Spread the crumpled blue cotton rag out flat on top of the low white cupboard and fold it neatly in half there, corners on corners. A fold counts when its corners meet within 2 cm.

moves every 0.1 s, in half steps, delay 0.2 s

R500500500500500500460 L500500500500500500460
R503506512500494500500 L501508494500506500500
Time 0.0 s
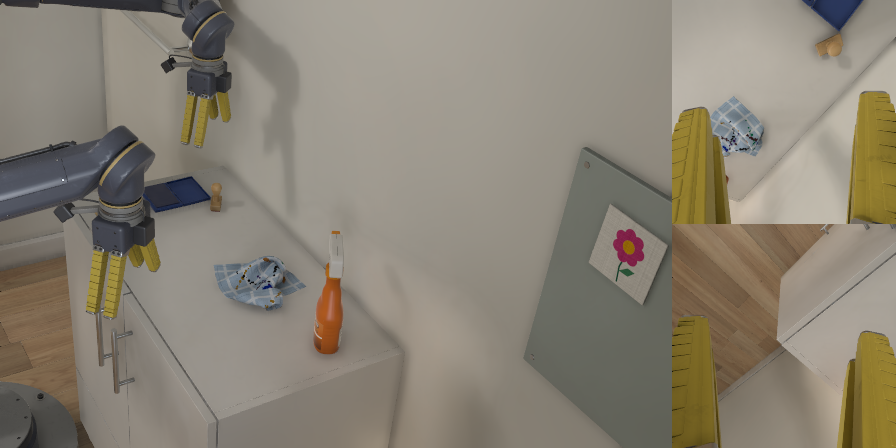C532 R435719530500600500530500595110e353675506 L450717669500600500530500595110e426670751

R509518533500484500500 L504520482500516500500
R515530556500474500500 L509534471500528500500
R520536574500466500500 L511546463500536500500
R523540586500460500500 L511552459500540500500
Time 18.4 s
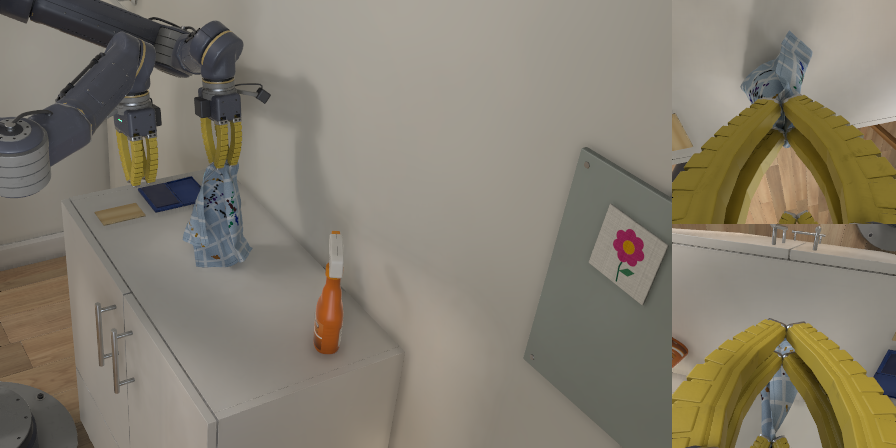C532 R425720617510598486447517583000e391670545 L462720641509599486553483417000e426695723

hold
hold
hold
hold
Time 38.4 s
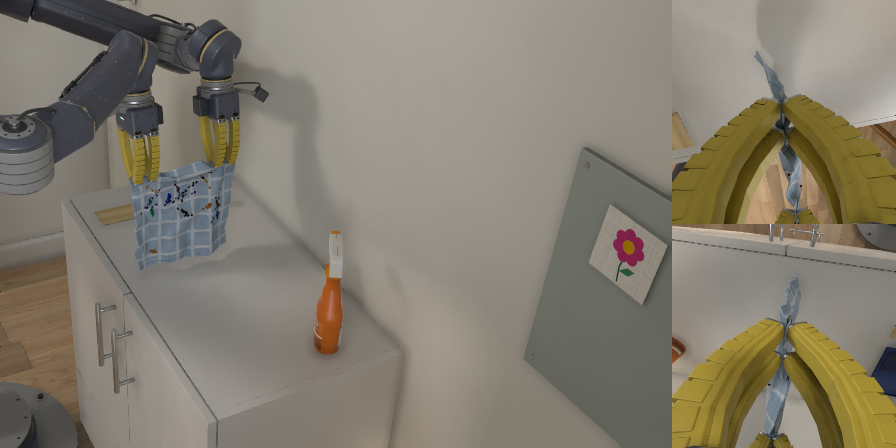C532 R425720619509599486447517583000e392670546 L461719642509598485553482417000e426694725

hold
hold
hold
hold
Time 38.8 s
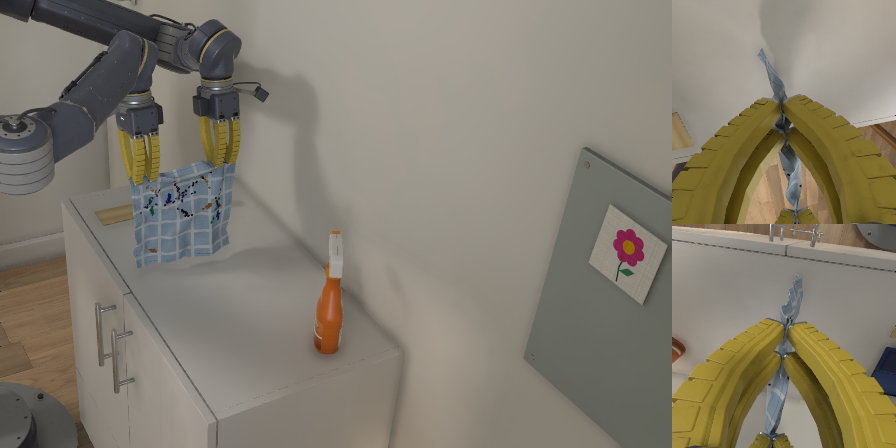C532 R425720619509599486447517583000e392670546 L461719642509598485553482417000e426694725

hold
hold
hold
hold
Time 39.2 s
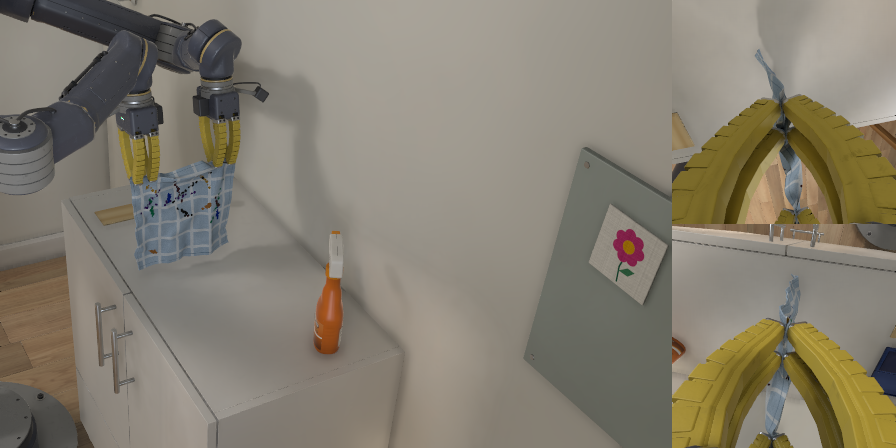C532 R425720619509599486447517583000e392670546 L461719642509598485553482417000e426694725

hold
hold
hold
hold
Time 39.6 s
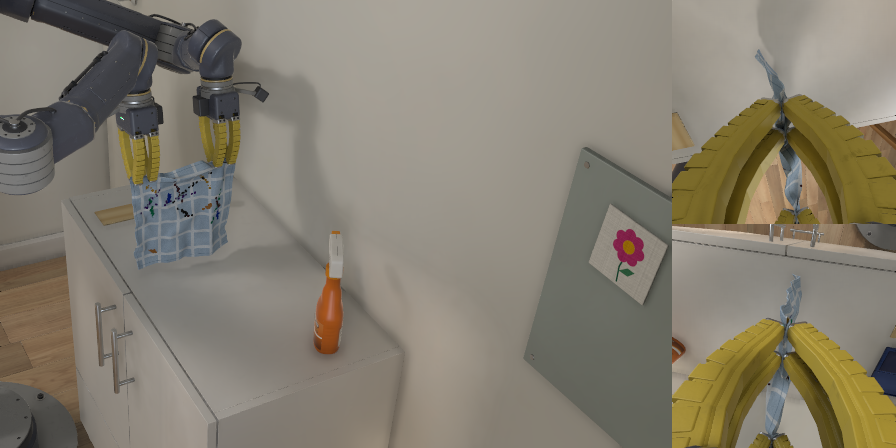C532 R425720619509599486447517583000e392670546 L461719642509598485553482417000e426694725

hold
hold
hold
hold
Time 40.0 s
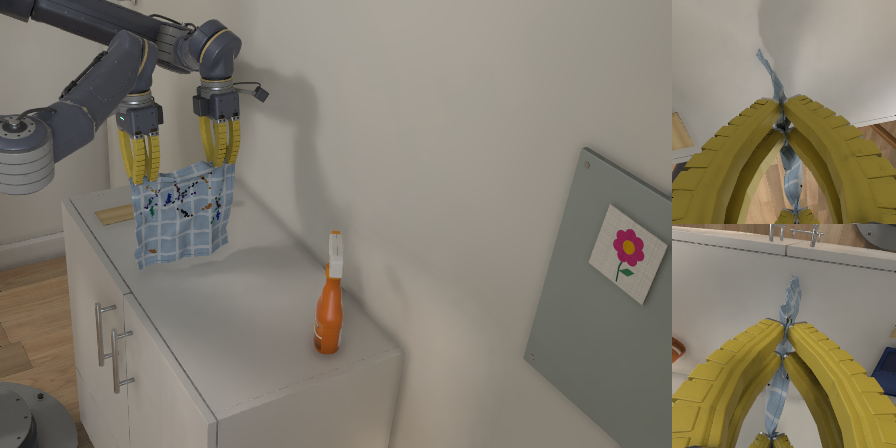C532 R425720619509599486447517583000e392670546 L461719642509598485553482417000e426694725

hold
hold
hold
hold
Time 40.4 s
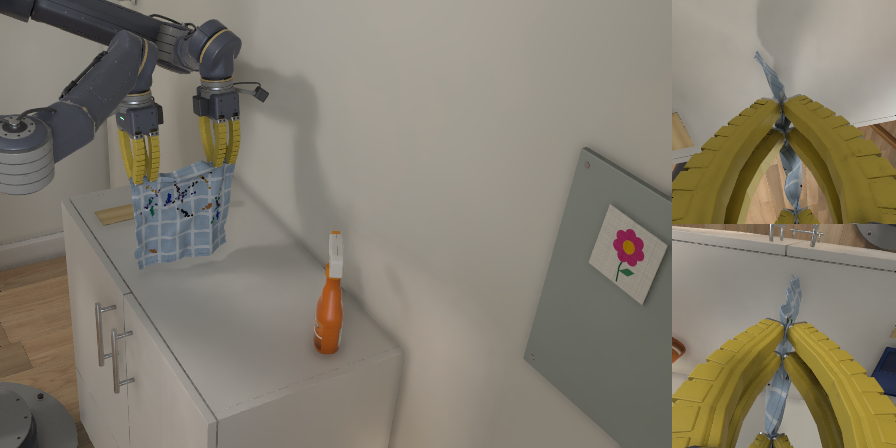C532 R425720619509599486447517583000e392670546 L461719642509598485553482417000e426694725

hold
hold
hold
hold
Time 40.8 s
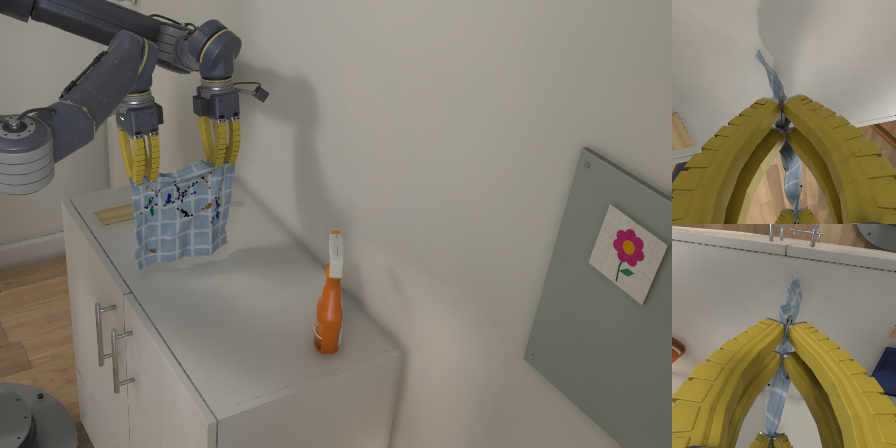C532 R425720619509599486447517583000e392670546 L461720642509598485553482417000e426694725

hold
hold
R517498473498500499500e493508488 L517500473498500499500
R536498444495500497500e483512474 L536500444496500498500
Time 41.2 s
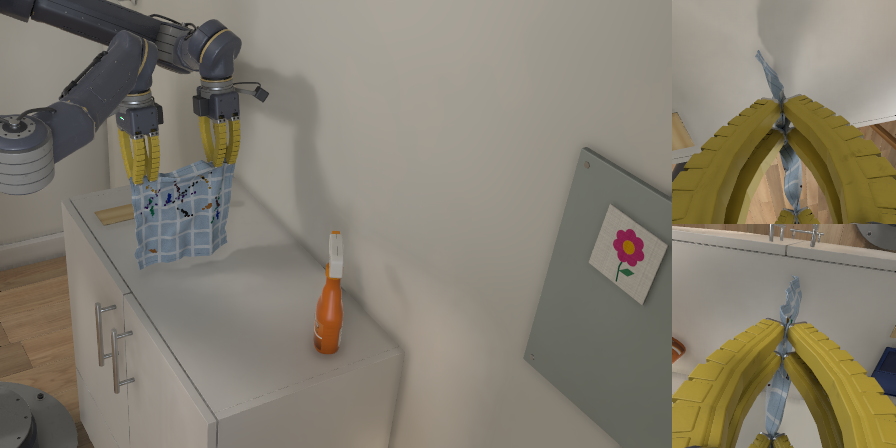C532 R425720619509599486447517583000e392670546 L461719642509598485553482417000e426694725

R548500423495500497500e477514465 L546500422495500496500
R550502424494500495500e478516467 L549500421494500495500
R533518449492500494500e486522482 L534516447492500494500
R510538483492500494500e496530500 L511538481490500493500
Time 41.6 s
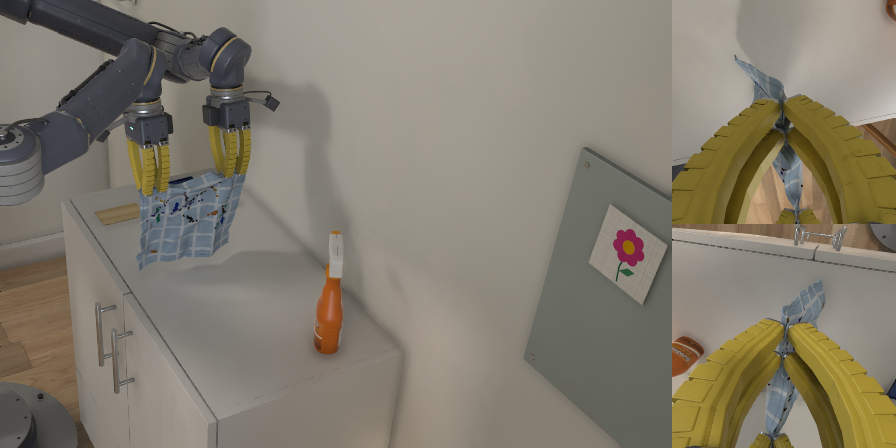C532 R434719606511598482448521582000e388673540 L470719628511598482552479418000e426695709

R485556526494500495500e505536518 L486558524492500494500
R470566550495500496500e511540532 L470568550495500496500
R460572561496500498500e512548539 L463572560
R460572561e510552540 L463574560
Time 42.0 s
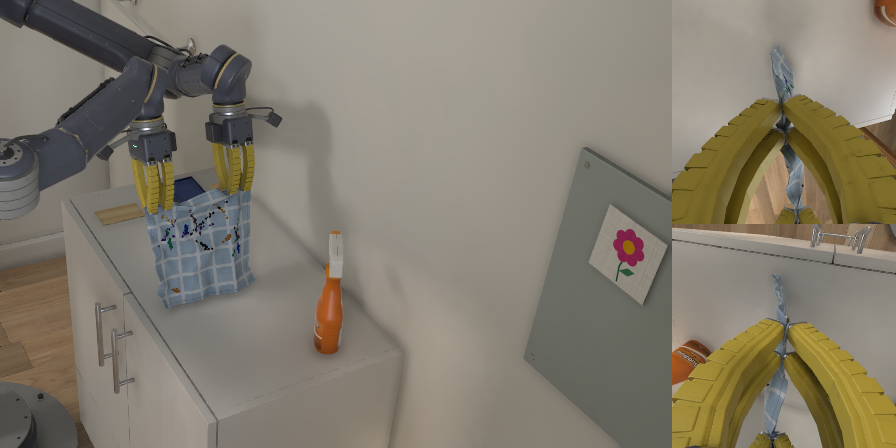C532 R433730608515596477448527581000e389680543 L468730631514596477551473419000e421706714

R463574555502500501500e504556537 L464574556
R463572553504500502500e499560535 L467574555503500504500
R464572552505500503500 L470572554505500504500
R465570550505500503500 L471572552506500505500e464542543
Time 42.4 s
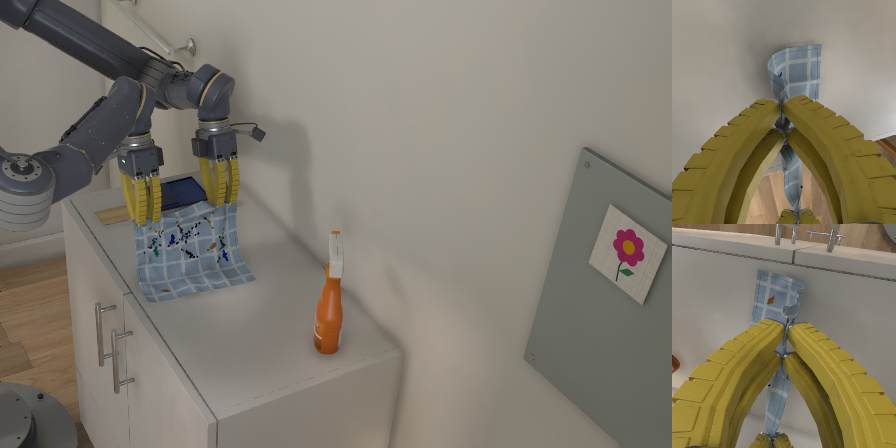C532 R425746620514596478448526581000e390692551 L461746643514596477551473419000e414719727

R466568548507500503500 L471568551507500503500e464540538
R469562543507500503500 L473562547507500503500
R472552540505500503500 L478550542506500505500
R474542536505500504500 L479542539505500504500
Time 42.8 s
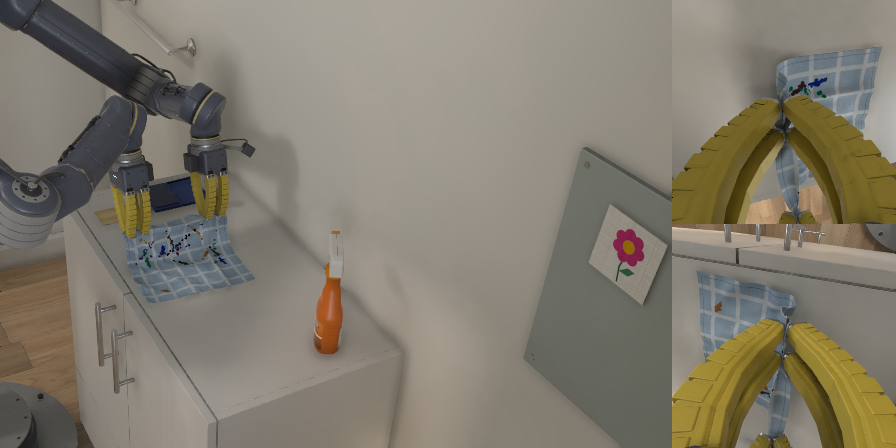C532 R417760630512598482448521583000e388705558 L455760654512598482552478417000e406727736

R475534534506500505500e487540523 L478534536505500503500
R474532536507500503500 L477532538507500503500
R477528535505500503500 L480530537506500505500
R479524530505500503500 L482526533505500504500
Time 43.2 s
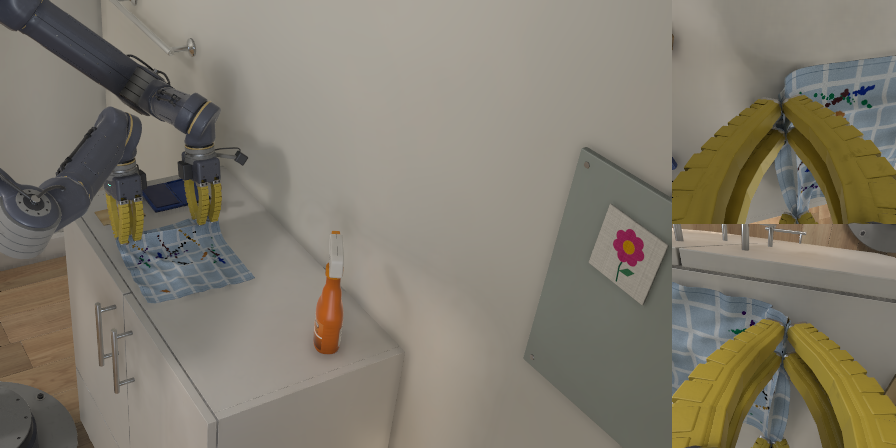C532 R412769638509599486447517583000e385713563 L450768662509599486553483417000e402730743

R487516518 L489514519504500502500
hold
hold
L502500501
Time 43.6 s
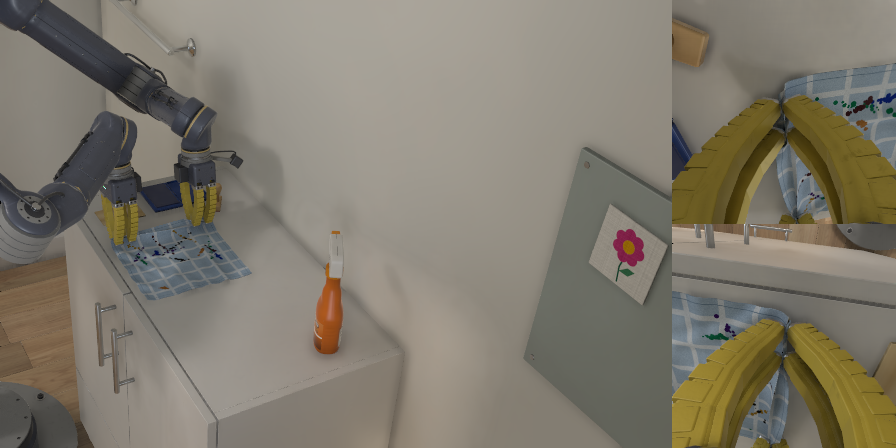C532 R409772642508599488447514584000e384717566 L447772666507599488553486416000e400731746

hold
hold
hold
hold
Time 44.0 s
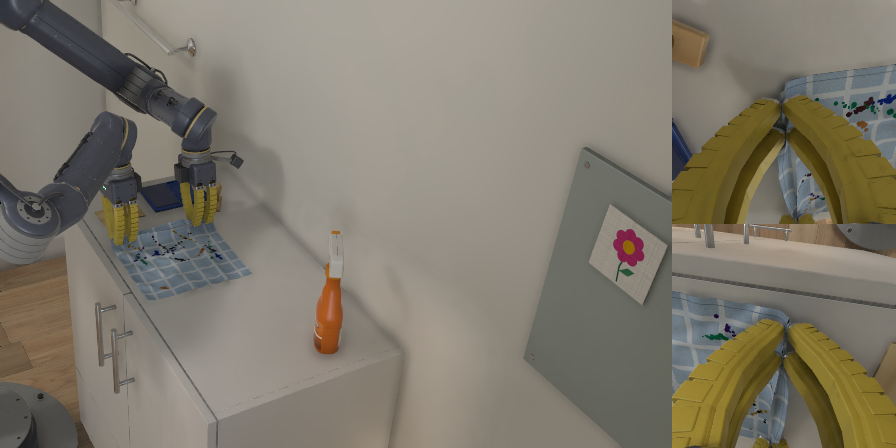C532 R409772642508599488447514584000e384717566 L447772666507599488553486416000e400731746

hold
hold
hold
hold
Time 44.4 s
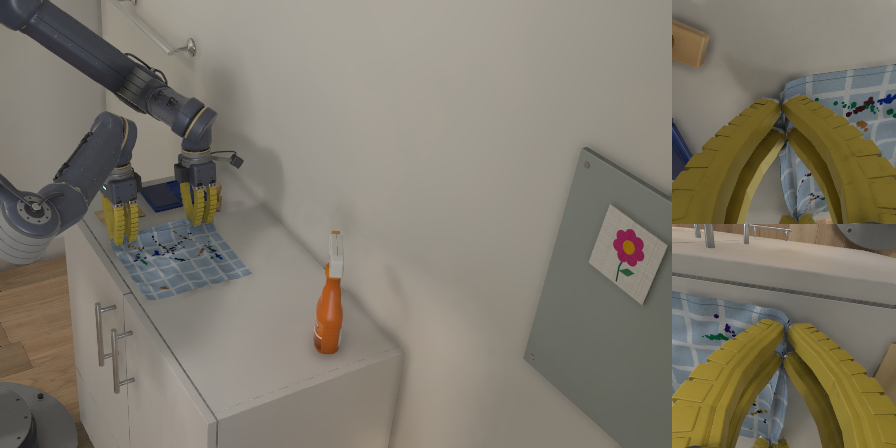C532 R409772642508599488447514584000e384717566 L447772666507599488553486416000e400731746

hold
hold
hold
hold
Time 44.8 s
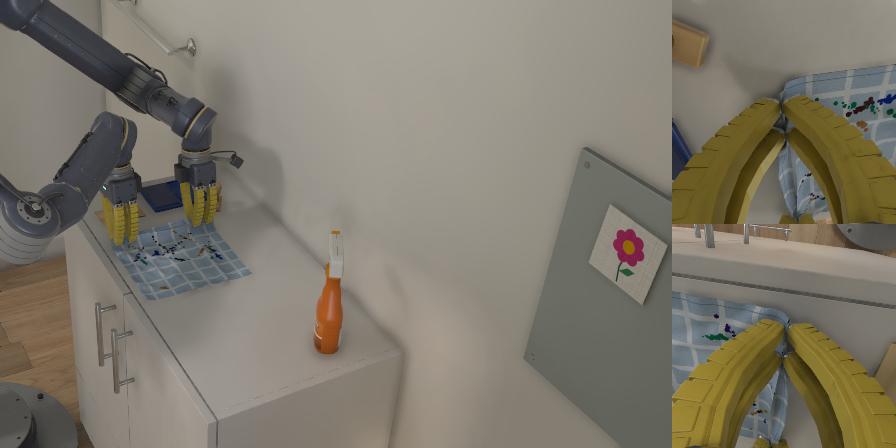C532 R409772642508599488447514584000e384717566 L447772666507599488553486416000e400731746

hold
hold
hold
hold
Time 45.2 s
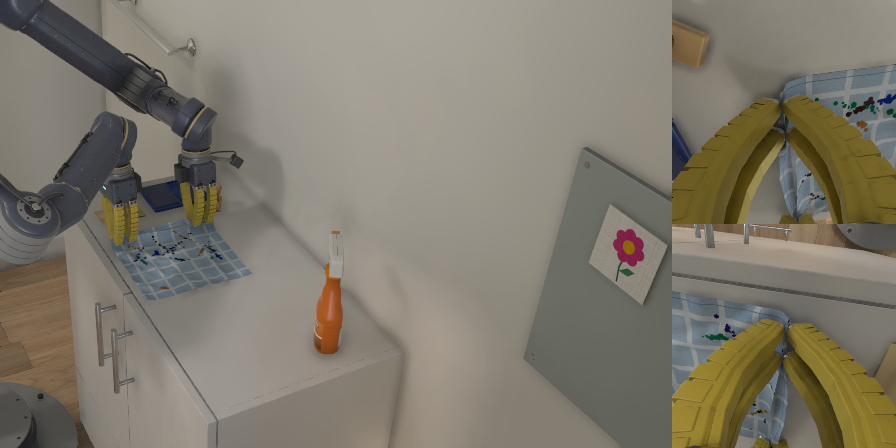C532 R409772642508599488447514584000e384717566 L447772666507599488553486416000e400731746

hold
hold
hold
hold
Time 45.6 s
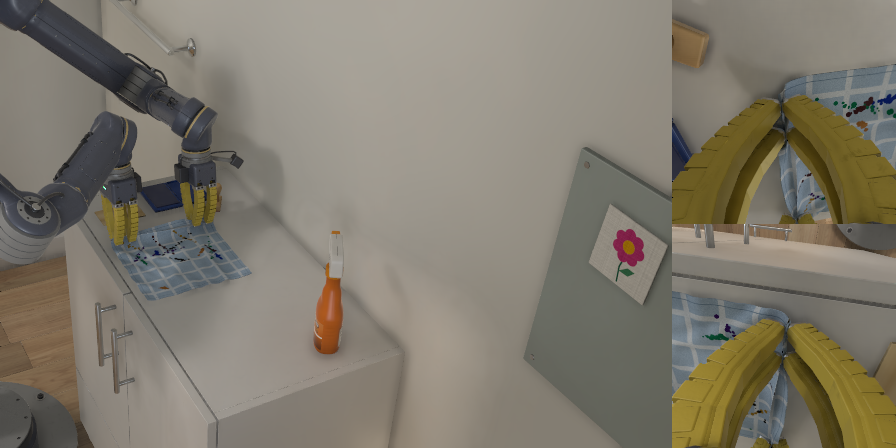C532 R409772642508599488447514584000e384717566 L447772666507599488553486416000e400731746

hold
hold
hold
hold
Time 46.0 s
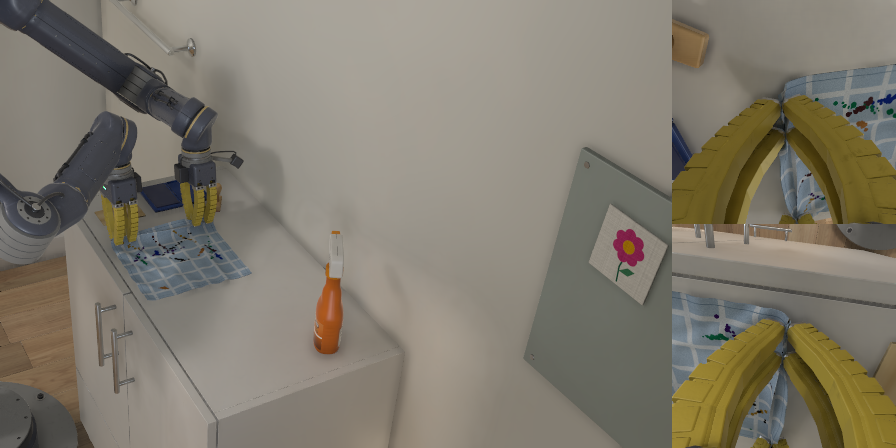C532 R409772642508599488447514584000e384717566 L447772666507599488553486416000e400731746

hold
hold
hold
hold
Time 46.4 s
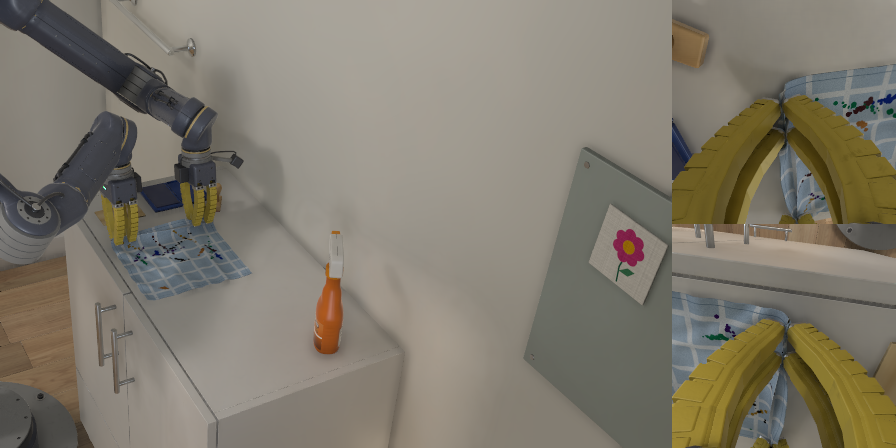C532 R409772642508599488447514584000e384717566 L447772666507599488553486416000e400731746

hold
hold
hold
hold
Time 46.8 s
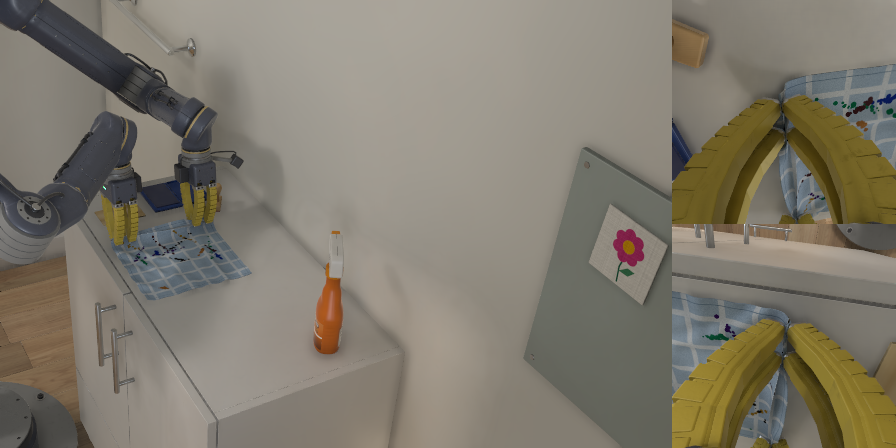C532 R409772642508599488447514584000e384717566 L447772666507599488553486416000e400731746

hold
hold
hold
R498500499500500500538 L500500500500500500538
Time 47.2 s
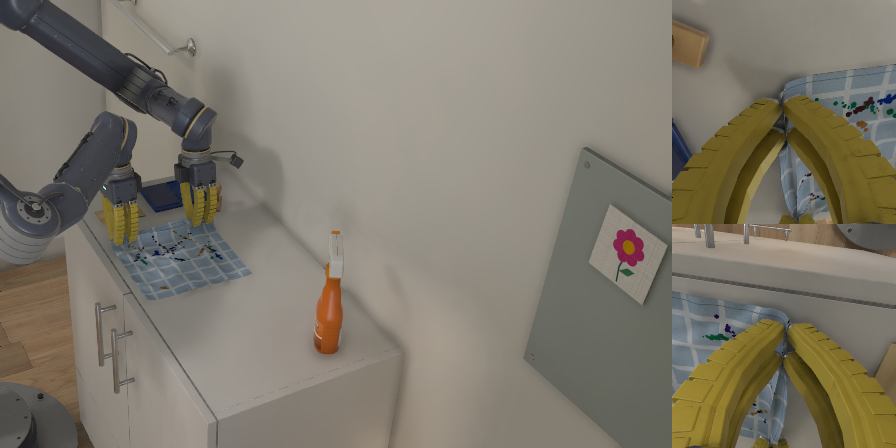C532 R409772642508599488447514584000e384717566 L447772666507599488553486416000e400731746

hold
R500500500
hold
hold
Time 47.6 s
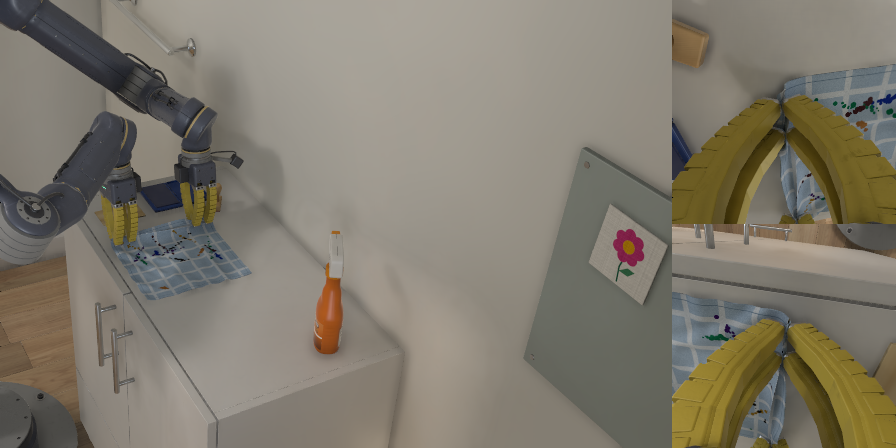C532 R409772642508599488447514584010e384717565 L447772666507599488553486416011e400731746

hold
hold
hold
hold
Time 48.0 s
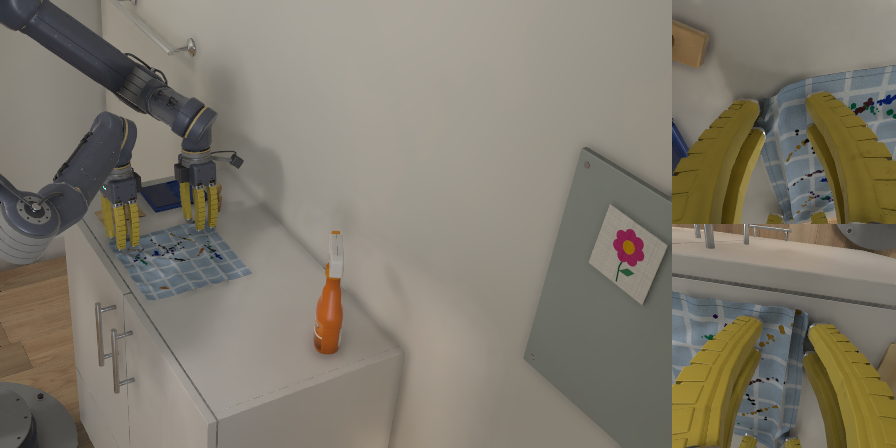C532 R409772642508599488447514584039e384717565 L447772666507599488553486416039e400731746

R500498500 L500498500
hold
R500496500 L500496500
R498492499502508501500 L501492503500492500500
R496482498505522503500 L503482504503478504500e511490496
R493472497508536502500 L505472507505462507500
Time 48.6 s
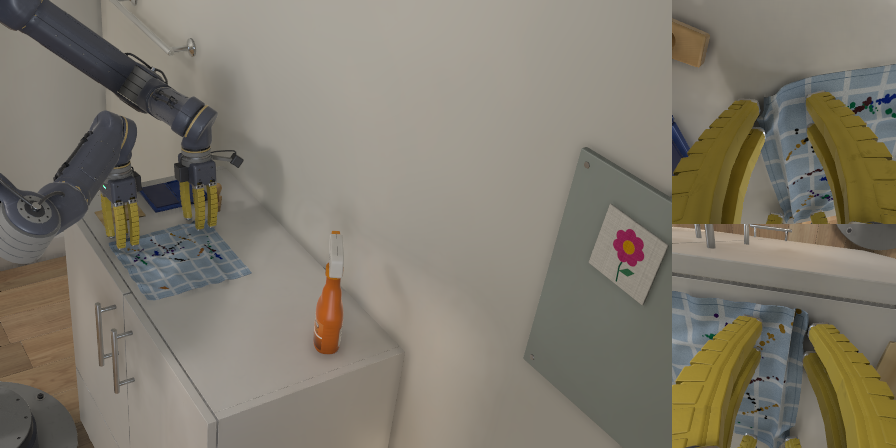C532 R409771642507599489449514585039e385716565 L447771667508599489555486417039e401730746

R490464498510548502500e509474482 L507464508507452508500
R487462498512554503500e508472479 L508460511506446510500
R490460498512556503500e507468477 L509460509506444510500
R491464496510550502500e506472478 L507464508507450508500
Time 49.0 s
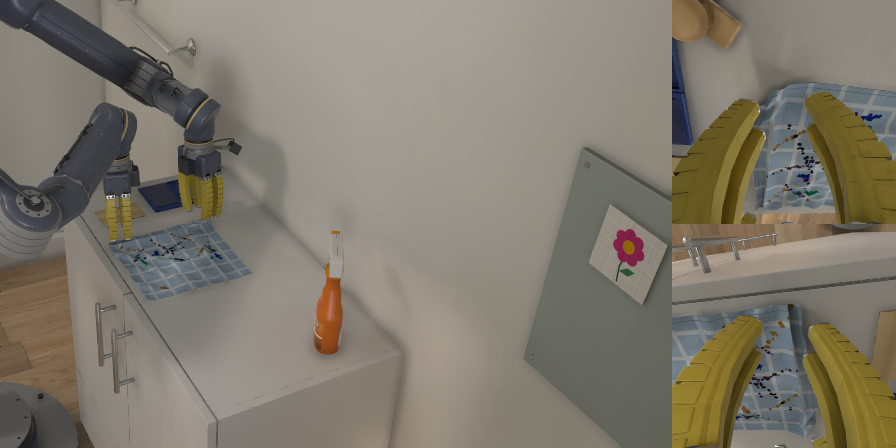C532 R407764642503600494479506598039e386710561 L449764668505600495579493439039e406723746

R492472498507538503500 L504472506505460507500
R494482499505524503500 L505482504504474506500
R498492499504512502500 L504492502
R500498500
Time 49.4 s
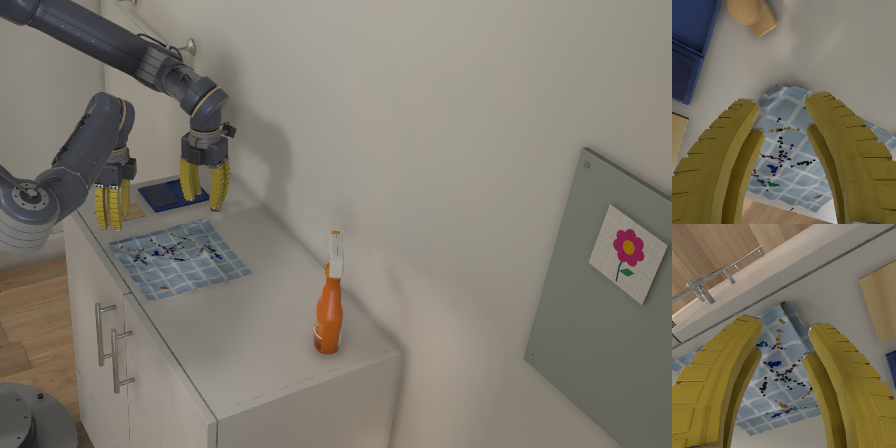C532 R405758641500600500508500600039e387705557 L450758670501600500594499466039e412715746

L498500499500500500500
hold
hold
R502510505500482500503 L493512501500516500503
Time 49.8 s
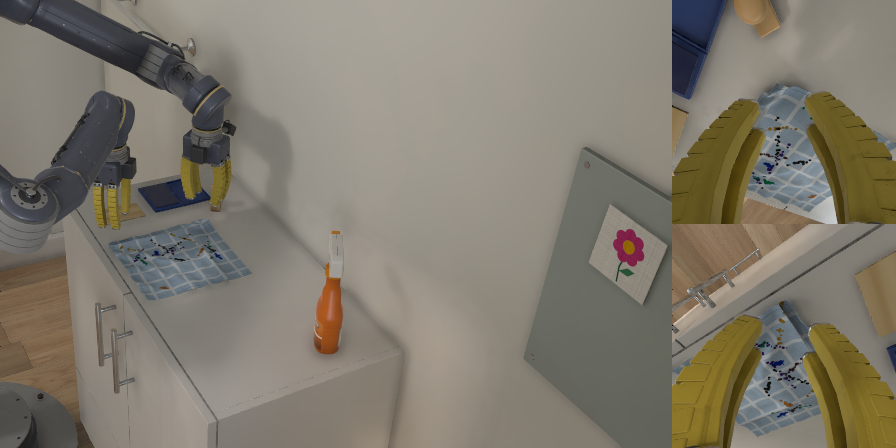C532 R405757641500600500510500599039e387705557 L450757670500600500594500467039e413714746

R502522510500464500500 L487522500500534500500
R505532513500450500500e486540520 L480532499500548500500
R507536514500442500500e483548523 L479536499500556500500
R506538516501438498500e480548524 L477538498500560500500
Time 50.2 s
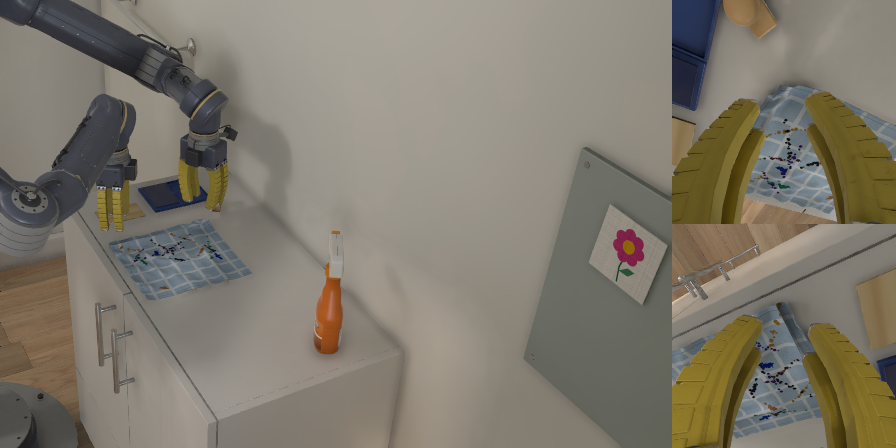C532 R406761643499600500487500599042e386710559 L448762670500600500585500447042e410718746

R504538515501442498500e481544522 L479538499500558500500
R502540510498458499500e481540517 L483540499500542500500
R501540507498476499500 L488540501500524500500
R501538503501490498500 L496538500500510500500e477532493
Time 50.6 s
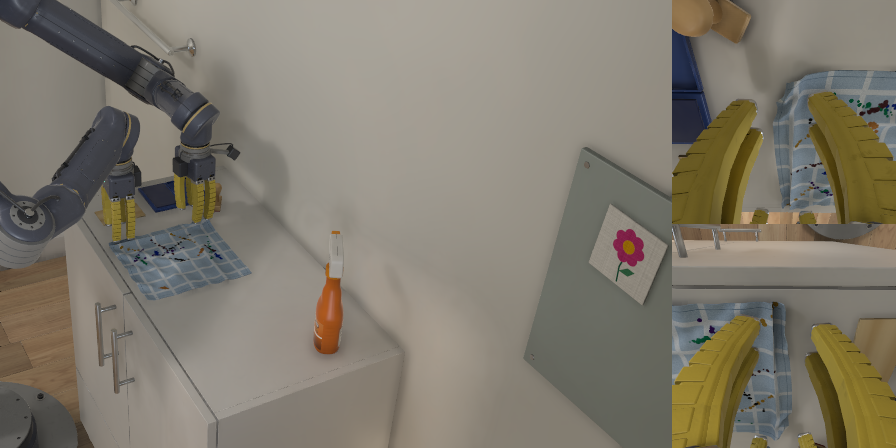C532 R407770646499600500450500586043e382719564 L443770669500600500558500418043e404726745

R502532501 L500532500
R500520500 L500520500
hold
hold
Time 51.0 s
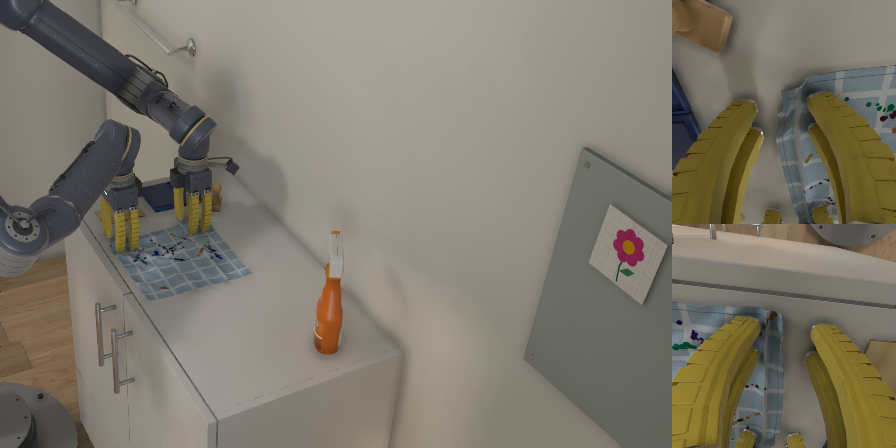C532 R407776646500600500446500584042e379724565 L443776669500600499554500416042e401731744

R500508500501500503460 L500508500502500501460
R501508498501500503460 L501508498502500501460
R502508496502500501460 L502508496502500501460
R503508495 L503510495
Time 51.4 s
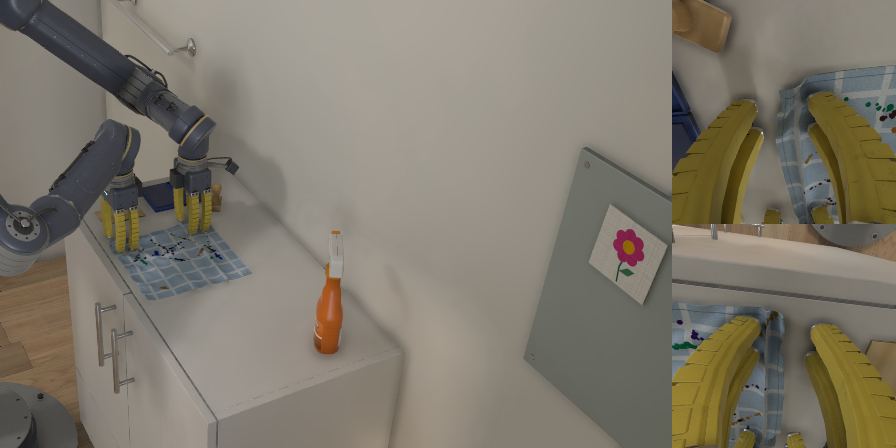C532 R407776646500600500446500584042e379724565 L443776669500600499554499416042e401731744

R503510495500500500460 L501510498502498501465
R500508496 L500508500
R499506497 L502504501
hold
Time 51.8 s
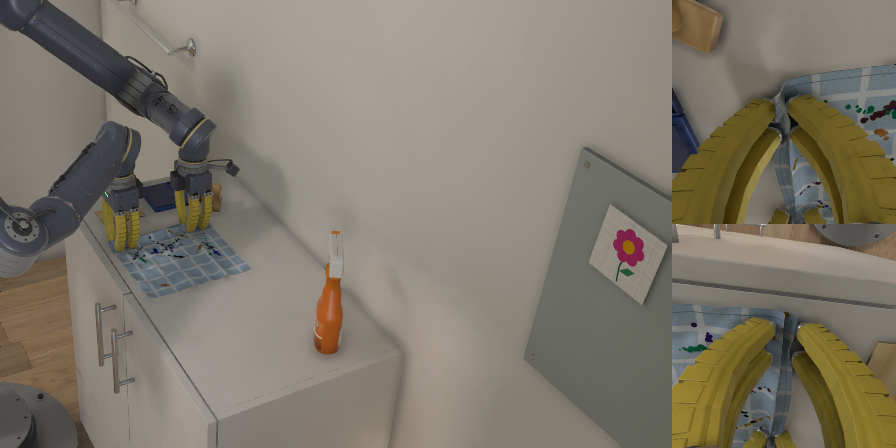C532 R408776645501600499445501584005e378724565 L443777668500600499554499416002e401731742

hold
hold
hold
hold
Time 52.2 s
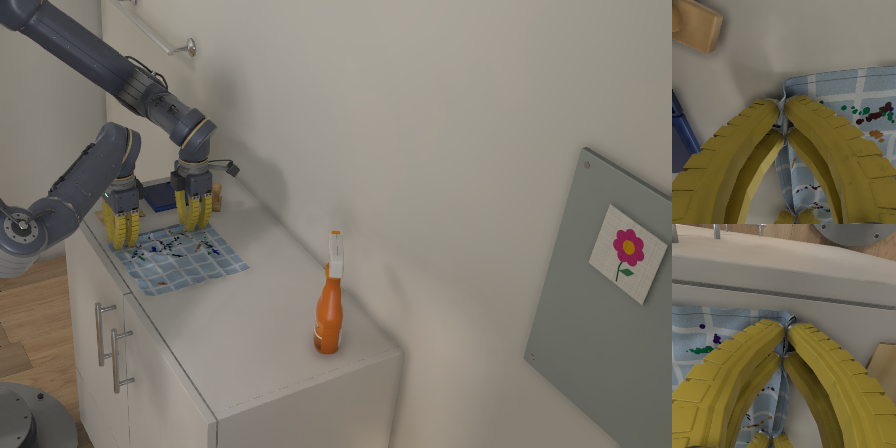C532 R408776645501600500445500584001e378724565 L443777668500600500554500416001e401731742

hold
R507482495 L510482494
R516460485501502503500 L522460486500502500500
R525444474 L531442477502502501500
R530440465502502501500e515458469 L533438467504502502500
R535444455506502505500e504466460 L538442454507500503500
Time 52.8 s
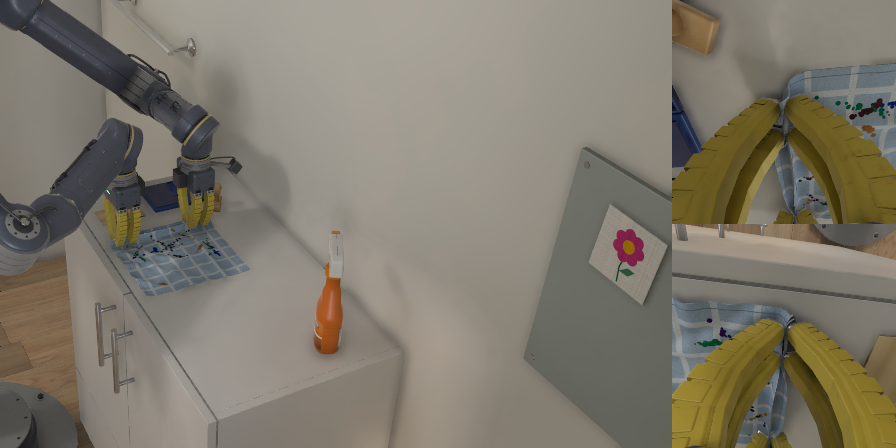C532 R410771643500600500446500584001e381718562 L446771666500600500554500416001e406726740

R537454445510500507500 L539454446510500507500
R539472437512500508500 L543472438510500507500
R541492433512500508500 L542492436511500505500e524472398
R539518437510500507500 L541516438511500505500
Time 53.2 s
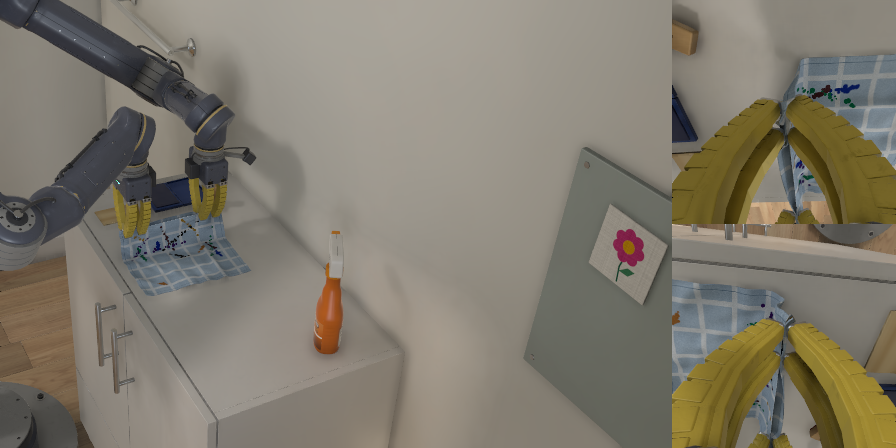C532 R418760633497600506446494584001e381712552 L454760656496600505553507415001e416715725

R537536440508500506500 L539532441509500504500
R530540450507500503500 L531538453507500503500
R523534462505500503500e477526493 L524532463506500501500
R511522477 L515518478
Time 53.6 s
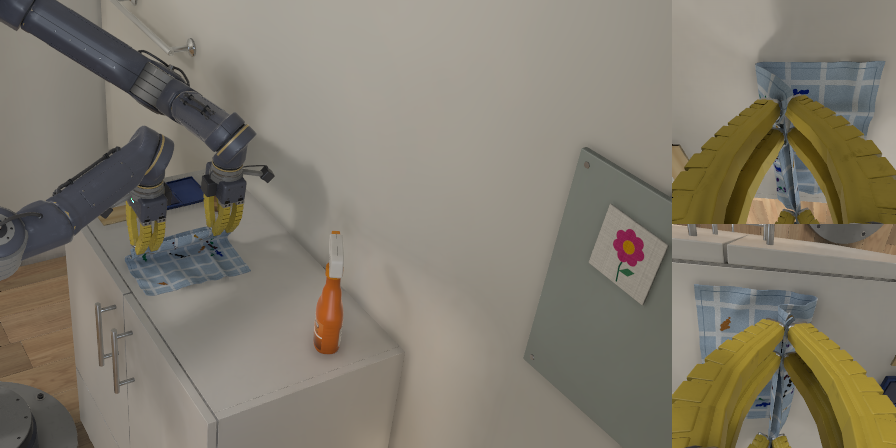C532 R426764620491599513447484583001e375716547 L462764643491599513552516416001e417712703

hold
hold
hold
hold
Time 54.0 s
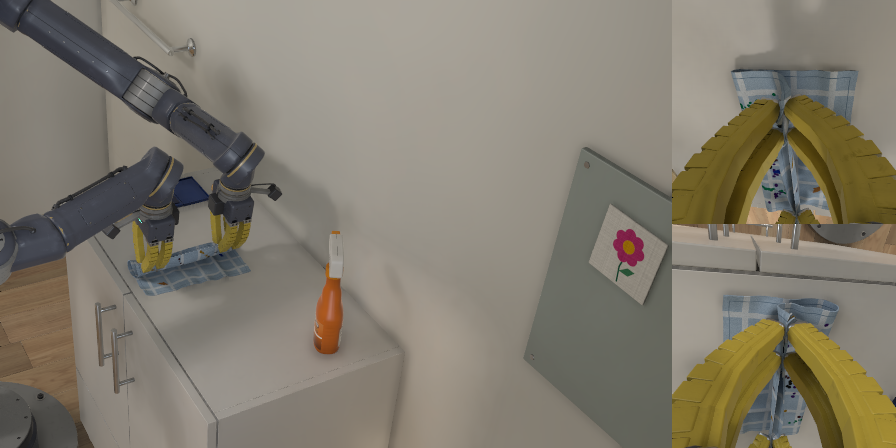C532 R429767616491598515447482583001e373718546 L465767639490598515552518417001e417712697

hold
R504506491500502500500 L507506490500502500500
R511510481500504500500 L515512478500504500500
R514514476500506500500 L518512471500504500500
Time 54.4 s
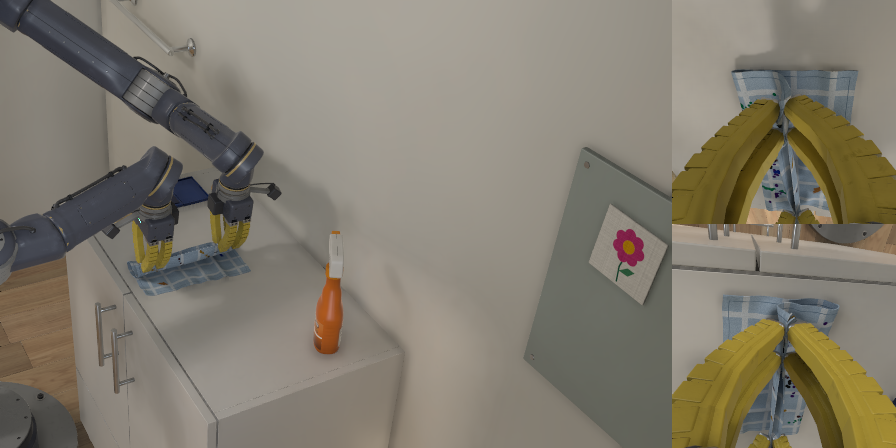C532 R429768615491599515448483583001e373718546 L465768638491598515552517416001e416712696

R514514476500506500500 L517512473500504500500
R513512477500504500500 L517510473500504500500
R512510479500504500500 L516508476499504497500
R508508488 L510506487
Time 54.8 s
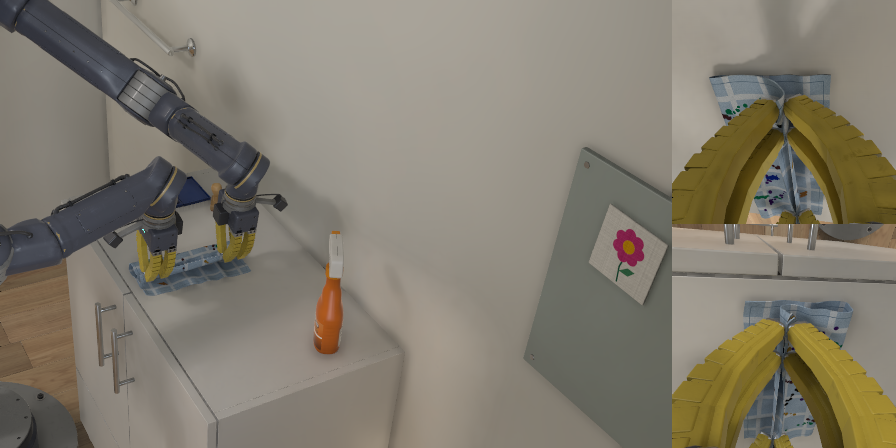C532 R432770610491598515451482585001e372719545 L469771632490598515549518415001e416708685

hold
hold
hold
R497500507500502500500 L504500497500502500500
R494500513 L504500495
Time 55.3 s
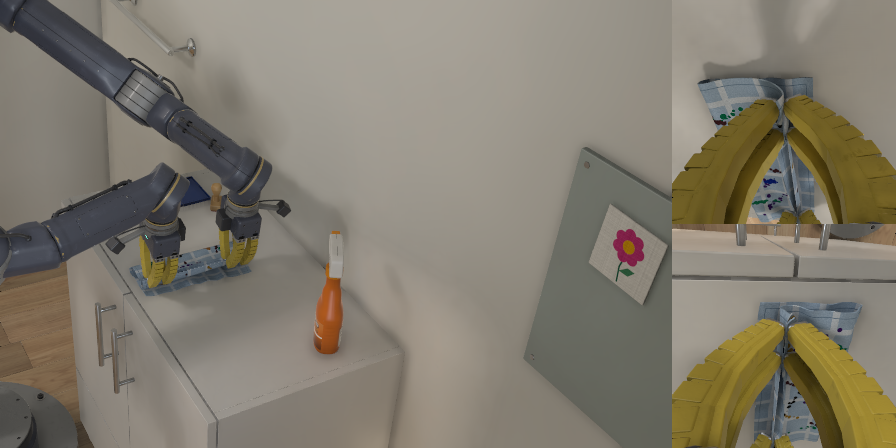C532 R433771609492598515451482586001e371719545 L470771630492599515548517414001e415707683

R493500510499502502500 L503498495500502500500
hold
L502500501
hold
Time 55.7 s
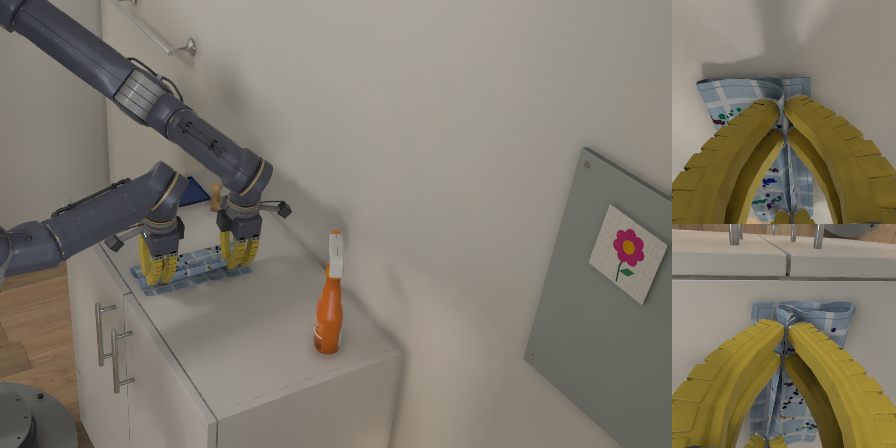C532 R432771610491598515453482586001e372719545 L471771629492599515547517414001e415706681

hold
hold
R500500500500500500538 L502500501500500500538
hold
L500498500
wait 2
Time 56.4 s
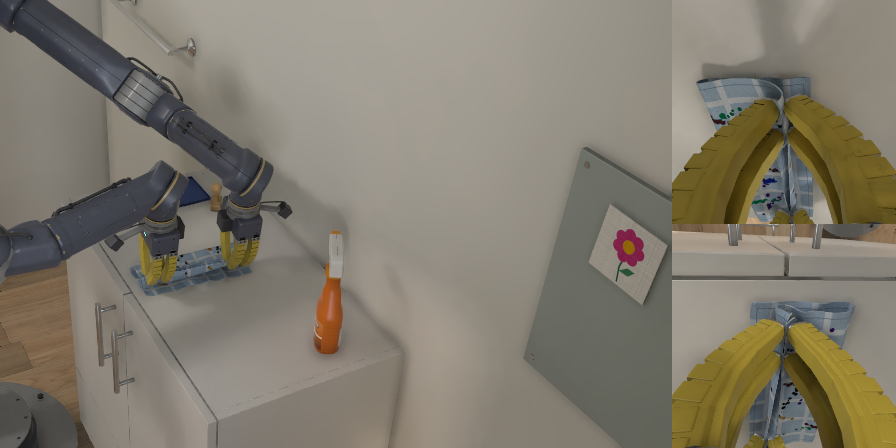C532 R432771610491598515453482586005e372719545 L471771629492599515547517413001e415706681

hold
hold
hold
hold
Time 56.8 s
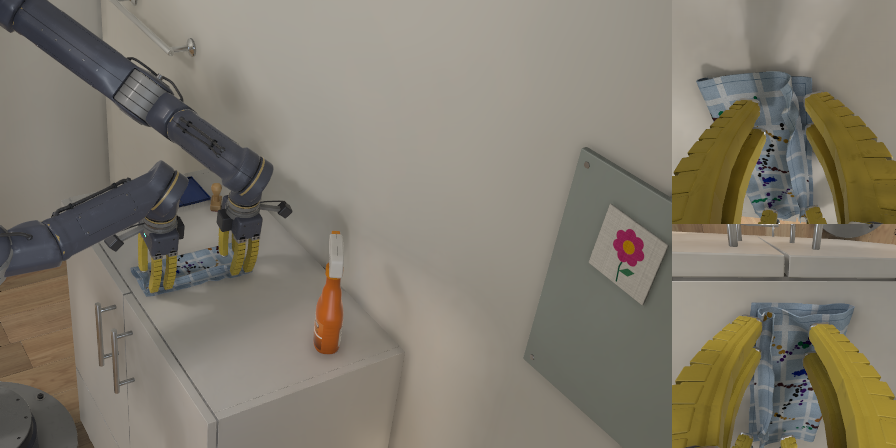C532 R432771610491598515453482586039e372719545 L471771629492599515547517413039e415706681

hold
R500498500 L500498500
R500496500
R500492500 L500492500
R501478498 L501478498
R501462498 L503460499
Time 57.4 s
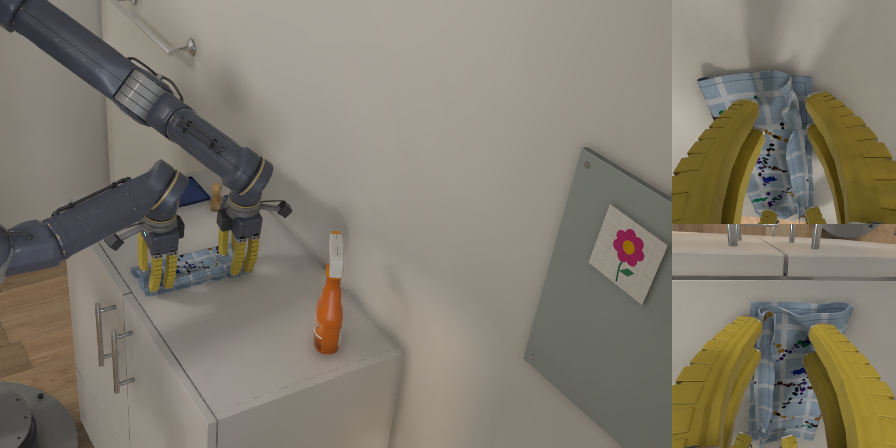C532 R432770610491598515453482586039e372718545 L471770629492599515547517413039e415706682

R499444502e512472488 L499444502
R497434507 L496434509
R493430514500500500500 L492432516
R491434518 L489436519
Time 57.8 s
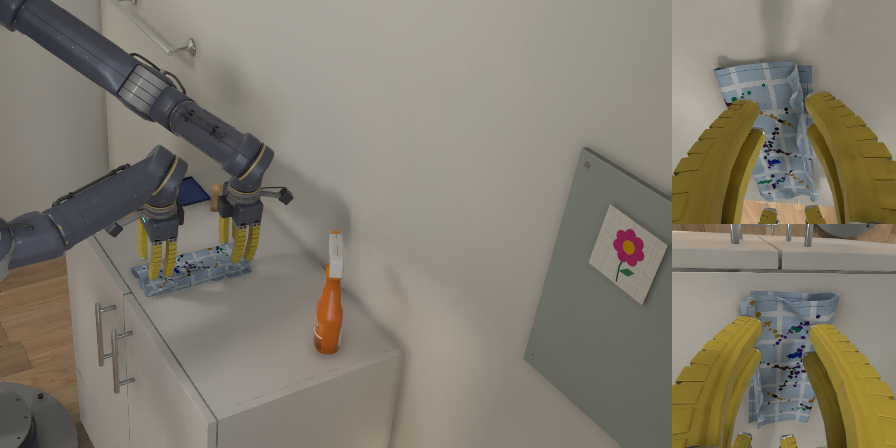C532 R432759611492598515453483586039e375712543 L471759630492599515547517413039e418703685

R490446517 L490446517
R491462514 L491460514
R497480507 L496480509
hold
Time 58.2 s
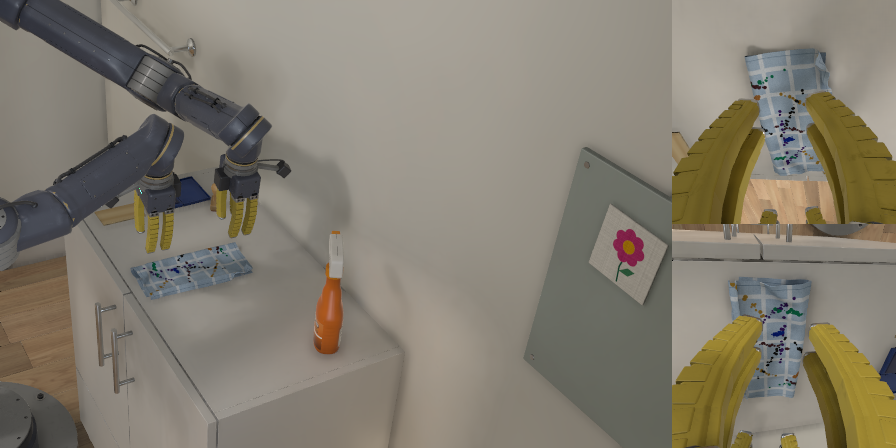C532 R430748614492599515453483586039e379704541 L469748633492599515547517413039e421700692

hold
hold
L506516492495490496500
L512534484491480491500
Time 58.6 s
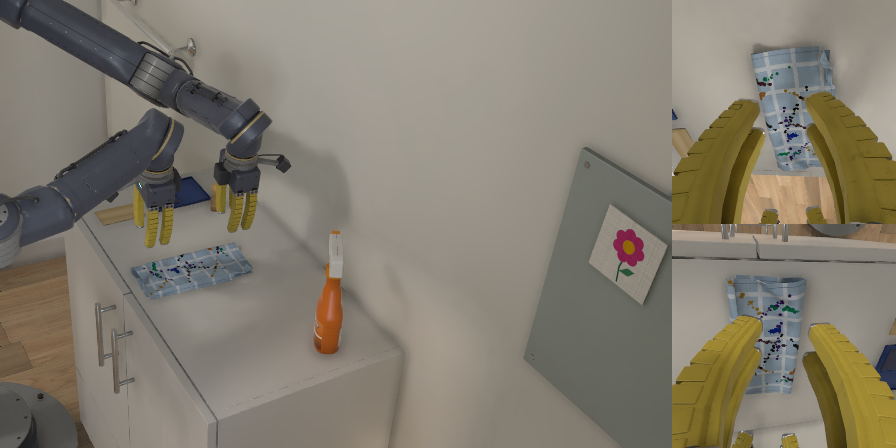C532 R430747615492598515453483586039e379703541 L469747634492599515547517413039e421700693

L513546482488474488500
L516546481486472487500
L516546481485472486500
L517546479485472486500
